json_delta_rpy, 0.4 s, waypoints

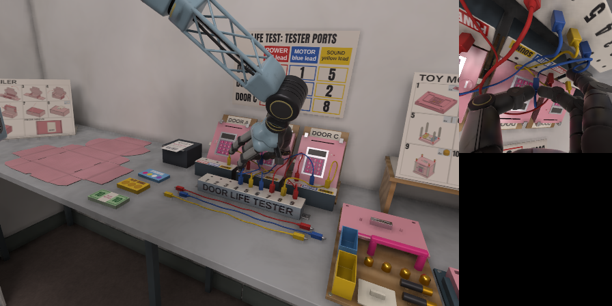R 701 539 107, 10 62 -78, -99 15 -1, 4, tips 0 -14 157, 30 68 181, 0 13 162, -30 95 176. Base. Camera 375 -188 402, 27 90 -34, 96 -27 5

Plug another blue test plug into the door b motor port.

{"arm": {"position": {"x": 0.0, "y": 0.0, "z": -2.0}, "rotation": {"roll": -0.3, "pitch": 0.4, "yaw": 6.4}, "grip": 0.00, "thumb": {"thumb_x": 0.0, "thumb_y": 12.6, "thumb_z": -8.8}, "index": {"index_x": 0.0, "index_y": -0.1, "index_z": 0.0}, "middle": {"middle_x": 0.0, "middle_y": -25.5, "middle_z": -17.5}, "ring": {"ring_x": 0.0, "ring_y": 0.4, "ring_z": -0.1}}, "base": {"forward": 0.4, "left": 0.1, "turn_left": 0.0}}
